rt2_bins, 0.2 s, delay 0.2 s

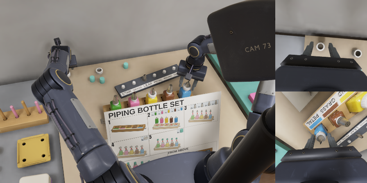R 482 -213 116, 0 0 -100, 56 83 0, 44. L 773 287 47, 50 1 -87, 1 -100 0, 52. Base. Camera -133 235 951, 59 -21 -78, -28 -96 5

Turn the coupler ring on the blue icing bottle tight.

0 128 128 128 128 127 129 246 128 128 128 128 128 128 134 128 128 128
